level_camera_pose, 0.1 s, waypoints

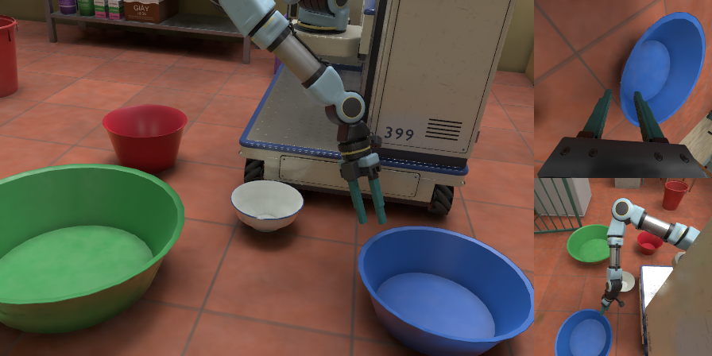R 261 587 890, 31 89 -34, 61 -46 -64, 40. Camera 724, 3 49 87, 100 -6 0
R565647472531589466561454436040

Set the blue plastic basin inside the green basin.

R569656470532589467561454436040
